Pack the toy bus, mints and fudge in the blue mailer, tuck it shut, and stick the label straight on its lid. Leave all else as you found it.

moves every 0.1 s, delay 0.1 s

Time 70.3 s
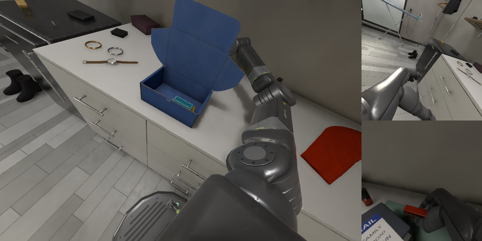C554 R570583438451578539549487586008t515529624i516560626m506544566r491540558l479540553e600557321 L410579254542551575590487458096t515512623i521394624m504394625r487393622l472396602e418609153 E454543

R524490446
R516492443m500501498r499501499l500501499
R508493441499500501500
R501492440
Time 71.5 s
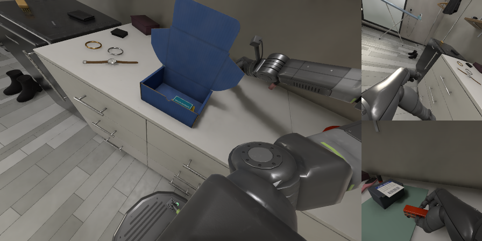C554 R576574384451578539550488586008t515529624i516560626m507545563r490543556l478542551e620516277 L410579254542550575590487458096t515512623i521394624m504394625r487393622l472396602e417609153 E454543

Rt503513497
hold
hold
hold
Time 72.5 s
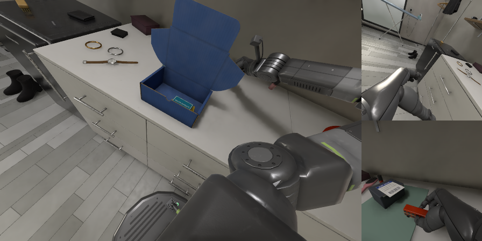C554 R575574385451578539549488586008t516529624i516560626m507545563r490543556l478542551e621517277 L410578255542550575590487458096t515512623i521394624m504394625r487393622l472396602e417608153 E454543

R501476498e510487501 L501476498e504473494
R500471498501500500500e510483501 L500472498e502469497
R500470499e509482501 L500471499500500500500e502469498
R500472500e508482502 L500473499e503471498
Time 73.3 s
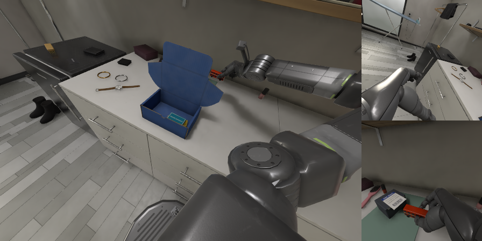C550 R563577396450577539548487587008t516529624i516560626m507545563r490543556l478542551e616527291 L400582264541550576591488460096t515512623i521394624m504394625r487393622l472396602e410609160 E454543

R499478499e506483503 L499479499e505476498
R499477500e505483503 L499478500e504475498
R499478500e505482503 L499479500e505475498
R499477500e504481503 L499478500e504475499
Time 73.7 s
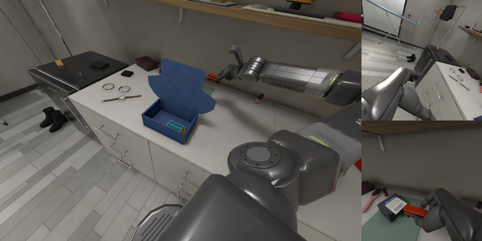C548 R558579400450577539548487587008t516529624i516560626m507545563r490543556l478542551e614531296 L396584267540550577591488460096t515512623i521394624m504394625r487393622l472396602e408611163 E454543

R498477500e504481503 L498478499e504476499
R499476500e503481502 L498478500e503475499
R499478500e503481502 L498479500e503476499
R498478500e503481502 L499480500e503476499
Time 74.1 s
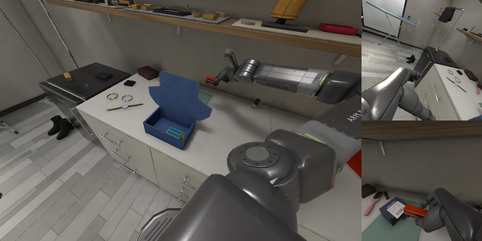C547 R554581405450577539548487587008t516529624i516560626m507545563r490543556l478542551e611534301 L391586271540550577591488460096t515512623i521394624m504394625r487393622l472396602e405611166 E454543

R498478500e502481503 L499480500e503477499
R498478500499500500500e502481502 L498480500e503477499
R498478500e502480502 L498479500499500499500e502477500
R498479500e501480502 L498480500e503476499
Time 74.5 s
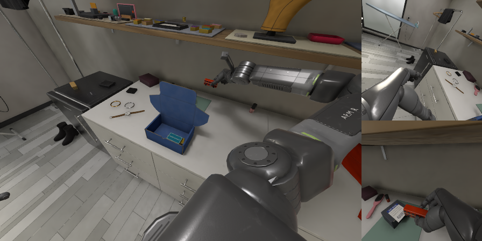C545 R550582408450578538548488587008t516529624i516560626m507545563r490543556l478542551e609536305 L388587274540550577591488460096t515512623i521394624m504394625r487393622l472396602e404611169 E454543

R498482500e501479503 L498483500e505477497
R498487500500500499500e500483503 L498489500e506483496
Re500490502 L499495500e503491498
hold
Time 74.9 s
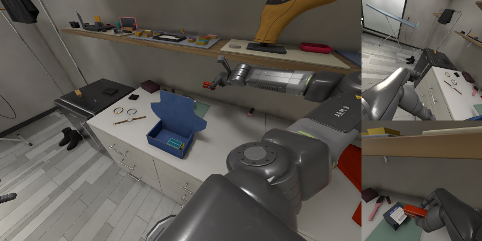C544 R548585410450578538547488587008t516529624i516560626m507545563r490543556l478542551e607538308 L386590276540551576591487460096t515512623i521394624m504394625r487393622l472396602e403613170 E454543

hold
hold
hold
hold
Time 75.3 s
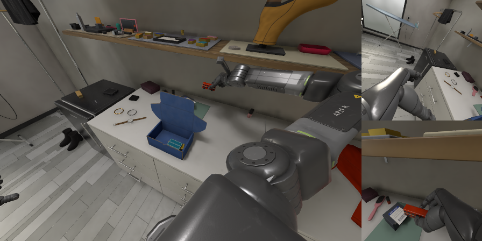C544 R548586410450578538547488587008t516529624i516560626m507545563r490543556l478542551e607538309 L386590276540551576591487460096t515512623i521394624m504394625r487393622l472396602e403613170 E454543

R491494493500499500500
R481490485499499500500
R470485476498498500500
R463482470498497500500
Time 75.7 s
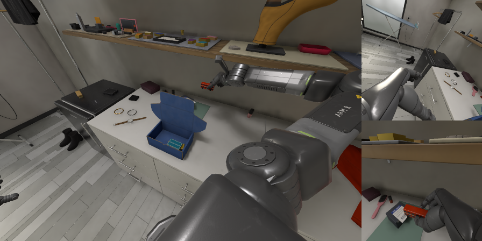C544 R542583405450578537546489588008t516529624i516560626m507545563r490543556l478542551e607538308 L386590276540551576591487460096t515512623i521394624m504394625r487393622l472396602e403613170 E454543

R458481465498497500500
R455481463498497500500
R454482463498497500500
R454482464498497500500
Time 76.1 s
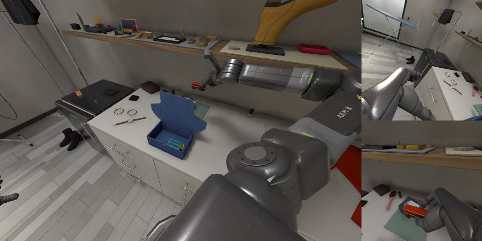C544 R526576391449579533543491590008t516529624i516560626m507545563r490543556l478542551e606539311 L386590277540551576591487460096t515512623i521394624m504394625r487393622l472396602e403613170 E454543

R454485464498497500500
R453489464
R451497467500499500500
R449506470
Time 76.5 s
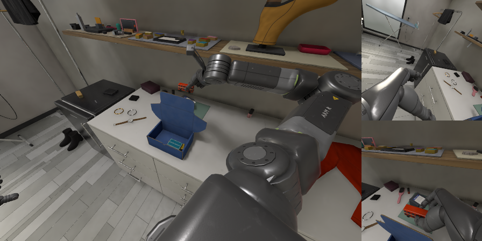C544 R510571379448580530541492591008t516529624i516560626m507545563r490543556l478542551e602544319 L386590277540551576591487460096t515512623i521394624m504394625r487393622l472396602e403613170 E454543

R450519476501500499500
R453530481
R460541486
R468548491e468533514
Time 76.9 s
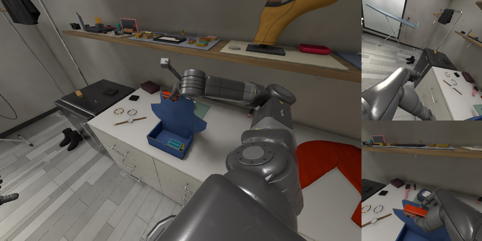C544 R490582370449580531541491591008t516529624i516560626m507545563r490543556l478542551e580566340 L386590276540551576591487460096t515512623i521394624m504394625r487393622l472396602e404613170 E454543

R478554496e482525505
R486556500e490520500 L500499499
R493558503499500500500
R497558505
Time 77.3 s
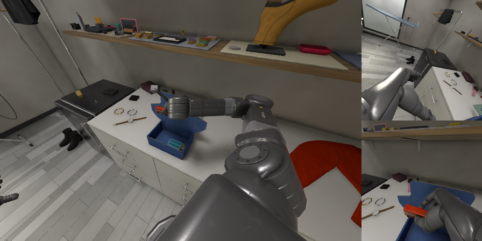C544 R483604369449580531541491591008t516529624i516560626m507545563r490543556l478542551e575575341 L386590276540551576591487460096t515512623i521394624m504394625r487393622l472396602e403613170 E454543

R500556506
R501551505
R502541504500500499500
R501529502
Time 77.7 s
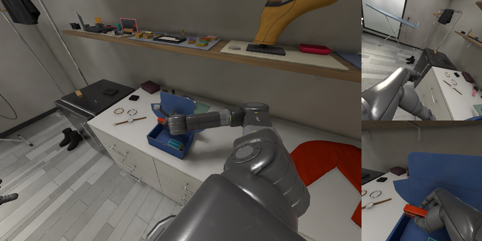C544 R483625371449580530541491591008t516529624i516560626m507545563r490543556l478542551e575582338 L386590276540551576591487460096t515512623i521394624m504394625r487393622l472396602e403613170 E454543

R501515501
hold
hold
hold
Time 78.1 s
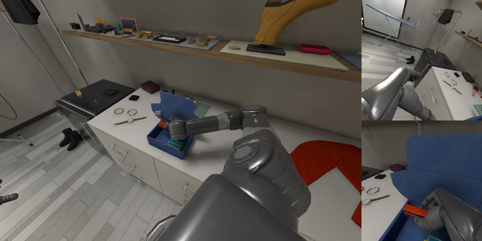C544 R484629372449581530541491591008t516529624i516560626m507545563r490543556l478542551e575583338 L386590276540551576591487460096t515512623i521394624m504394625r487393622l472396602e403613170 E454543

R500510500
R500522500
R500537500e495513497
R500542500e494515496
R500539499e494515496
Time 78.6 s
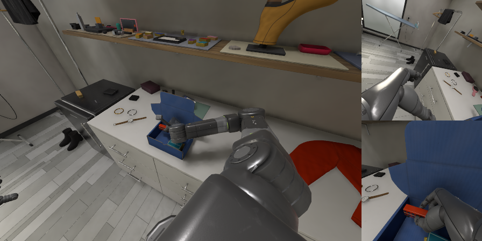C544 R484636372449581531541491591008t516529624i516560626m507545563r490543556l478542551e574586337 L386590276540551576591487460096t515512623i521394624m504394625r487393622l472396602e403613170 E454543

R499531499
R500522499
R500515500t502514496i501488496
R500508500
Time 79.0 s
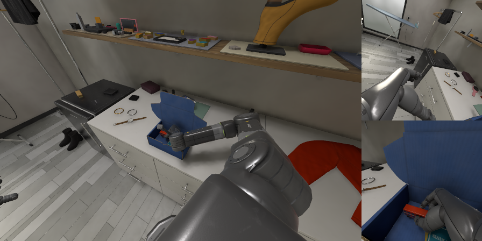C544 R484651372449581531541491591008t516529624i516560626m507545563r490543556l478542551e572592335 L386590276540551576591487460096t515512623i521394624m504394625r487393622l472396602e403613170 E454543

hold
hold
hold
Lm500501500
Li498500500m500515500r500508501l500501501
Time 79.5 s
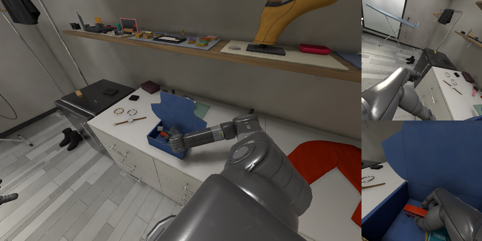C544 R483652372449581530541491591008t516529624i516560626m507545563r490543556l478542551e572593335 L386590276540551576591487460096t515512623i521394624m504394625r487393622l472396602e403613170 E454543

Li496500500m500547485r500538496l502520507
Li495500500m501556465r502563471l505552499
Li496500500m502544453r502555450l507563472
Lm502519463r502529450l505544452
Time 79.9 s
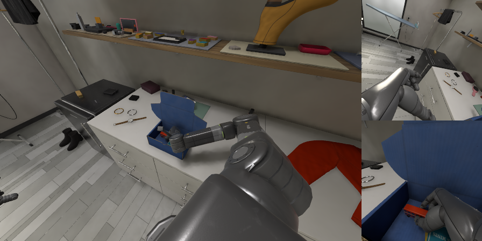C544 R483652372449581530541491591008t516529624i516560626m507545563r490543556l478542551e572593335 L386590276540551576591487460074t515512623i516395624m505451594r489454596l476446602e403613170 E454543

Lr501506474l502515459
Ll500500480
Lm500500498r501500498
R500500500t501507498i501494498 L500500500500501500500t500495501i500510501m500500499r500500496l501500498
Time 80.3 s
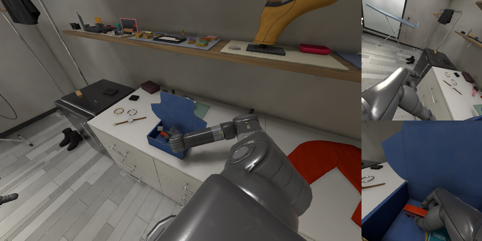C544 R483652372449581531541491591008t516529624i516560626m507545563r490543556l478542551e572593335 L386590276540551576591487460072t515512623i515395624m506456575r490460570l478461561e403613170 E454543

R500501500t500499500i500499500 L499502502499503500500t500489501i500516501
R500502499i500501500 L498503503499504501500t500489501i500516501
Rt500498500i500501500 L498504503498505501500t500487500i500513500
R499495499t500498500i500502500 L499505503498506501500t500487500i500513500
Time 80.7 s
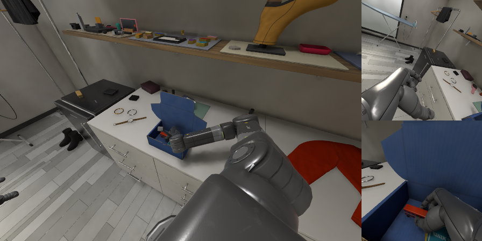C544 R484653372449581531541491591011t516527625i515562626m507545563r490543556l478542551e572593335 L386591277543552574589487456051t515500624i515413625m506456574r490460566l479461560e402612170 E454543

R499487499t500498500i499503500 L498506504498507502500t500487500i500513500
R497477497500499501500t500495500i500508500m500498503r500498504l501498502 L497506505498508502500t500487500i500512500
R494470494500498501500t500497500m500499504r500499504l500499503 L496506505498509502500t500489500i500510500
R487464487500497501500t499499500i500505500m500499508r500498507l501498506 L496506505498510502500t500490500i500504500
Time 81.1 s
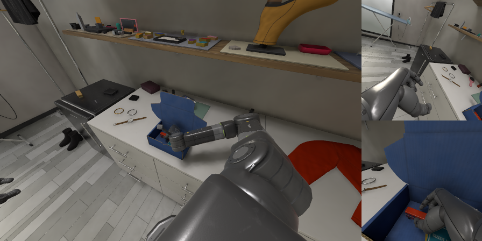C544 R482645371448580530540492591018t516524625i515568626m507544565r490542558l478540553e573590336 L385594279550555567584488447027t515484624i516428625m506456574r490460566l479461560e400611172 E454543

R480461480500496500500l500500504e491495507 L495506505498510503500t500491500i500503500
R474461473500494501500m500500506r500500504 L495506505499510503500t500494499i500509498m500500499r500499499l500500499
R470465469500493501500m500499503r500500502l500500502 L494505505500509502500t500501500i499501500m500501500r500499500l500499500
R467469466500493501500m500500502r500500502 L494505504500510502500t500499500i500501500m500500501l500499500
